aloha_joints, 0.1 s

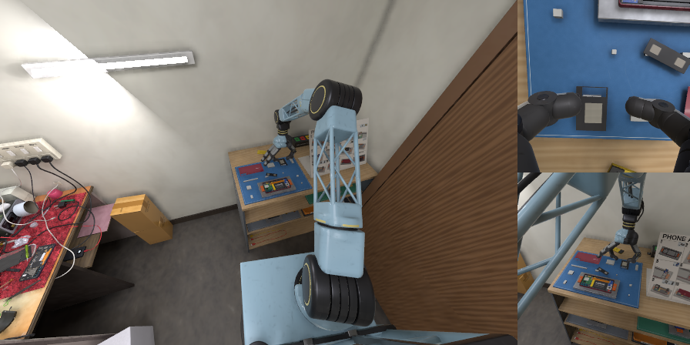R joints 15 55 18 78 -18 67 -90, 781 -67 68, -29 -3 -96, -14 99 1, 46, tips 0 -36 158, 30 125 156, 0 33 160, -30 125 157. Torso joints 523. Camera 18 193 852, 65 -9 -75, -13 -99 0
[0.259, 0.957, 0.312, 1.357, -0.322, 1.169, -1.572, 0.30, 0.000, -0.036, 0.158, 0.030, 0.125, 0.156, 0.000, 0.033, 0.160, -0.030, 0.125, 0.157, 0.523]

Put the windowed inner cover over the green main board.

[0.238, 1.043, 0.298, 1.207, -0.330, 1.274, -1.593, 0.30, 0.000, -0.036, 0.158, 0.030, 0.125, 0.156, 0.000, 0.033, 0.160, -0.030, 0.124, 0.158, 0.523]
